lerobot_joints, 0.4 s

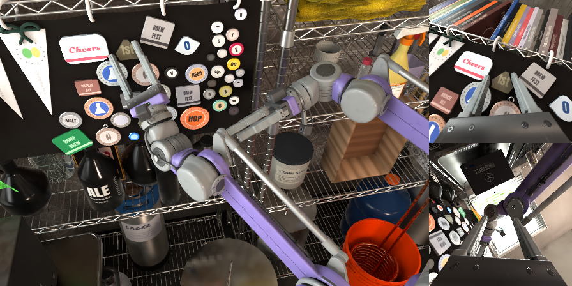R joints 10 2 72 78 72 -56, 526 -43 1402, 45 86 -23, -67 50 54, 61. L joints -10 45 64 -17 -43 -126, 798 -9 1525, 73 -32 60, -64 -63 44, 49. Torso joints 331. Camera 255 459 1945, 39 -59 -71, -83 -55 0
{"right_j1.pos": 9.8, "right_j2.pos": 2.1, "right_j3.pos": 71.9, "right_j4.pos": 77.8, "right_j5.pos": 71.6, "right_j6.pos": -55.9, "right_grip.pos": 76, "left_j1.pos": -10.0, "left_j2.pos": 44.9, "left_j3.pos": 64.4, "left_j4.pos": -16.6, "left_j5.pos": -42.9, "left_j6.pos": -126.5, "left_grip.pos": 61, "t1.pos": 330.8}

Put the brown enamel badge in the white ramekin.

{"right_j1.pos": 9.8, "right_j2.pos": 2.1, "right_j3.pos": 71.9, "right_j4.pos": 77.8, "right_j5.pos": 71.6, "right_j6.pos": -55.9, "right_grip.pos": 76, "left_j1.pos": -10.1, "left_j2.pos": 44.6, "left_j3.pos": 64.7, "left_j4.pos": -16.5, "left_j5.pos": -43.0, "left_j6.pos": -126.5, "left_grip.pos": 11, "t1.pos": 330.8}
